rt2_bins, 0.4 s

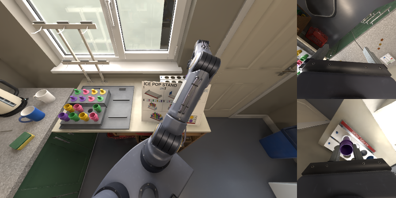R 244 -735 172, 0 0 -100, -1 100 0, 37. L 343 463 322, 0 0 -100, 0 100 0, 110. Base. Head -45 53. Camera 24 -54 687, 43 -43 -80, -70 -71 0

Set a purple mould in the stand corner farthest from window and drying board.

0 127 128 92 128 128 128 254 128 128 128 128 128 128 0 128 128 128 128 128
